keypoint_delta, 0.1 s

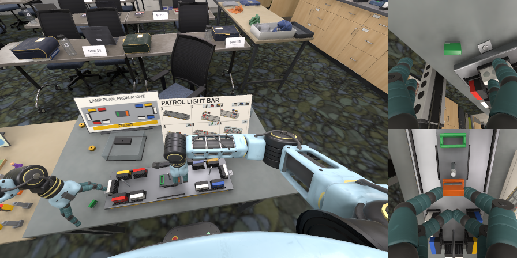R -55 595 216, 0 100 0, -14 0 99, 23, tips 19 -18 131, 19 21 131, -19 6 127, -19 -6 127. L -405 615 109, 31 94 -13, 39 0 92, 112, tips 19 65 131, 19 -65 132, -19 -65 132, -19 65 131. Base. Camera 1532, 0 79 61, 100 0 0

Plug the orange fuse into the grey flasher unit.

R502500501498500515502500485t500510496i500481493m500496498r500504498 L502500500t500500500i500500500m500500500r500499500
